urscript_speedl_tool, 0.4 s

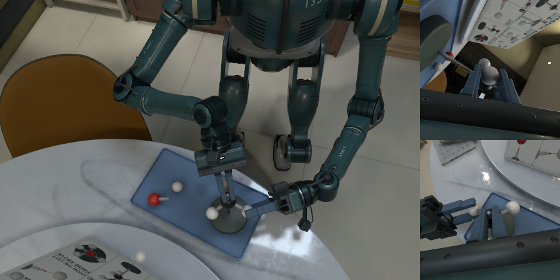R -7 792 256, 16 71 -69, -97 0 -22, 9. L 44 848 230, -95 -1 -31, 14 -90 -41, 29. Base. Camera 967, -5 89 46, 100 6 0

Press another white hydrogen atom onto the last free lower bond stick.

speedl(in_tool([0.001, -0.006, 0.006, 0.00, 0.00, 0.00]), a=5) # right
rq_move(254) # right
speedl(in_tool([-0.014, 0.000, 0.014, 0.00, 0.00, 0.00]), a=5) # left
rq_move(255) # left
set_base([0.000, 0.000, 0.000])
